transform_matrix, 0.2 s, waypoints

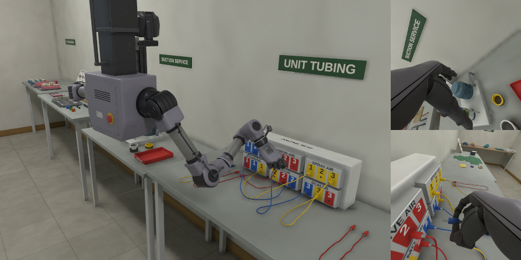R 489 -513 144, 44 -8 -89, -34 -94 -9, 1, tips 15 34 108, 22 56 110, 5 45 63, -12 43 56, -28 40 51. L 469 483 299, 9 34 -94, -98 -12 -14, 96, tips 15 12 123, 26 -105 124, 5 -106 125, -16 -106 122, -40 -102 103. Base. Camera -694 -1105 730, 69 66 -31, 69 -72 1
right matrix: 0.829 -0.341 0.444 0.489 -0.344 -0.936 -0.076 -0.513 0.441 -0.090 -0.893 0.144; gripper: 0.001; thumb: 0.015 0.034 0.108; index: 0.022 0.056 0.110; middle: 0.005 0.045 0.063; ring: -0.012 0.043 0.056; little: -0.028 0.040 0.051
left matrix: 0.163 -0.983 0.090 0.469 -0.933 -0.123 0.339 0.483 -0.322 -0.139 -0.936 0.299; gripper: 0.096; thumb: 0.015 0.012 0.123; index: 0.026 -0.105 0.124; middle: 0.005 -0.106 0.125; ring: -0.016 -0.106 0.122; little: -0.040 -0.102 0.103
base: 0.000 0.000 0.000

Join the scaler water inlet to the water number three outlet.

right matrix: 0.829 -0.341 0.443 0.506 -0.345 -0.936 -0.075 -0.461 0.440 -0.090 -0.893 0.142; gripper: 0.000; thumb: 0.017 0.045 0.103; index: 0.021 0.046 0.104; middle: 0.005 0.045 0.062; ring: -0.012 0.042 0.056; little: -0.027 0.039 0.051
left matrix: 0.162 -0.983 0.091 0.469 -0.933 -0.123 0.337 0.483 -0.320 -0.140 -0.937 0.299
